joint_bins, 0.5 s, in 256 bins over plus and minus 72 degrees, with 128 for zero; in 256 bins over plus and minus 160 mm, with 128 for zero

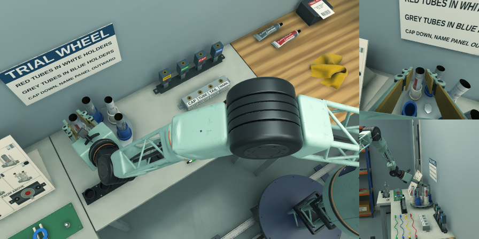R joints -58 63 82 74 -41 -40, 801 813 1082, 84 15 -51, 18 -98 1, 44. Torso joints 333. Base. Camera 263 751 2099, 31 -24 -92, -53 -85 4

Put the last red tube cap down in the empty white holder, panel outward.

136 123 140 75 144 156 64 128 128 128 128
